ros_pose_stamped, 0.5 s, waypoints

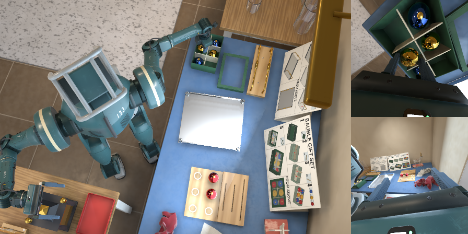R 311 -301 406, 48 88 -7, 88 -48 6, 110. L -208 623 82, 0 0 -100, 100 6 0, 51. Base. Camera 623 63 1802, -29 14 -95, 44 90 0
right_pose: {position: {x: 0.3105, y: -0.3006, z: 0.4063}, orientation: {x: -0.618, y: -0.391, z: -0.597, w: 0.331}}
right_gripper: {position: 0.1100}
left_pose: {position: {x: -0.2084, y: 0.6231, z: 0.0820}, orientation: {x: -0.685, y: -0.729, z: 0.002, w: 0.000}}
left_gripper: {position: 0.0508}
base: {forward: 0.0000, left: 0.0000, turn_left: 0.000}

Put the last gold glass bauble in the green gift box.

right_pose: {position: {x: 0.3102, y: -0.3004, z: 0.4063}, orientation: {x: -0.618, y: -0.391, z: -0.597, w: 0.331}}
left_pose: {position: {x: -0.2086, y: 0.6232, z: 0.0551}, orientation: {x: -0.681, y: -0.732, z: 0.000, w: -0.002}}
left_gripper: {position: 0.0485}
base: {forward: -0.0001, left: 0.0001, turn_left: 0.000}
